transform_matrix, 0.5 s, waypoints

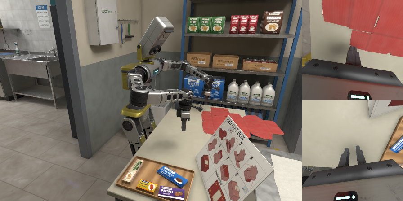R 373 -263 138, -1 -1 -100, 28 -96 1, 21. L 451 321 76, 0 -1 -100, 11 -99 1, 0. Base. Camera 543 -1261 700, -32 87 -36, 94 35 0
right matrix: 0.959 0.284 -0.005 0.373 0.284 -0.959 -0.007 -0.263 -0.007 0.005 -1.000 0.138; gripper: 0.021
left matrix: 0.994 0.111 -0.004 0.451 0.111 -0.994 -0.006 0.321 -0.004 0.005 -1.000 0.076; gripper: 0.000
base: 0.000 0.000 0.000

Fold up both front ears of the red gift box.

right matrix: 0.974 0.225 0.001 0.442 0.225 -0.974 -0.004 -0.172 0.000 0.004 -1.000 0.096; gripper: 0.012
left matrix: 0.989 0.148 0.001 0.461 0.148 -0.989 0.001 0.349 0.001 -0.001 -1.000 0.044
base: 0.001 0.000 0.000
